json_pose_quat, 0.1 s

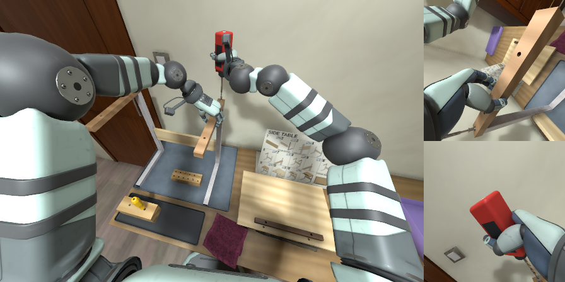R 684 52 657, 58 81 -10, 81 -58 3, 6, tips 17 28 100, 17 50 102, 3 43 101, -10 50 101. L 532 46 483, 28 -6 -96, 20 98 0, 25, tips 13 -21 104, 20 -59 106, 5 -59 105, -8 -36 48. Base. Head 6 48. Camera 134 8 822, 67 6 -74, 10 -100 0
{"right": {"position": [0.684, 0.052, 0.657], "rotation": [0.298, -0.653, -0.349, -0.603], "gripper": 0.006, "thumb": [0.017, 0.028, 0.100], "index": [0.017, 0.050, 0.102], "middle": [0.003, 0.043, 0.101], "ring": [-0.010, 0.050, 0.101]}, "left": {"position": [0.532, 0.046, 0.483], "rotation": [0.145, 0.100, 0.984, -0.014], "gripper": 0.025, "thumb": [0.013, -0.021, 0.104], "index": [0.020, -0.059, 0.106], "middle": [0.005, -0.059, 0.105], "ring": [-0.008, -0.036, 0.048]}, "base": [0.000, 0.000, 0.000], "head": [0.097, 0.835]}

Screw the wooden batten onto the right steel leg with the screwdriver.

{"right": {"position": [0.684, 0.052, 0.654], "rotation": [0.294, -0.656, -0.344, -0.604], "gripper": 0.000, "thumb": [0.019, 0.063, 0.081], "index": [0.017, 0.028, 0.092], "middle": [0.004, 0.039, 0.100], "ring": [-0.010, 0.047, 0.100]}, "left": {"position": [0.532, 0.046, 0.484], "gripper": 0.010, "thumb": [0.014, -0.039, 0.099], "index": [0.019, -0.050, 0.104], "middle": [0.005, -0.050, 0.102], "ring": [-0.008, -0.036, 0.047]}}
